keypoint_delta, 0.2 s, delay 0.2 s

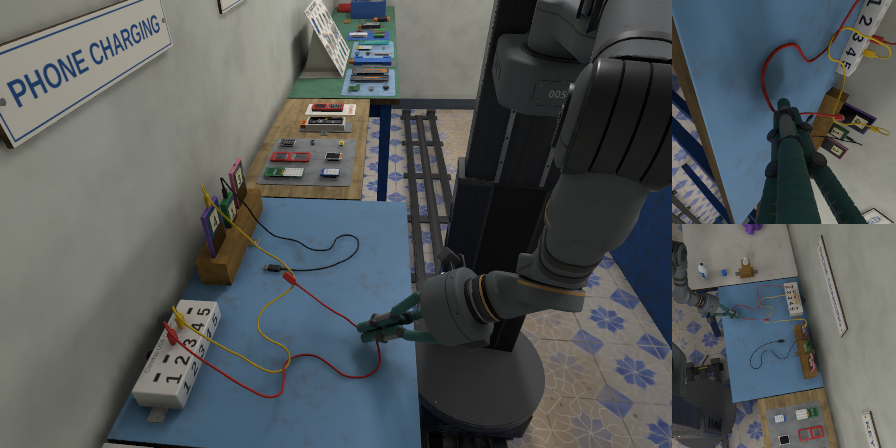R 36 558 430, -73 64 26, -59 -39 -70, 4. Base. Camera 588, -2 61 79, 100 3 0

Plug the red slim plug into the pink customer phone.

R513508506498500495504503501 B500500500
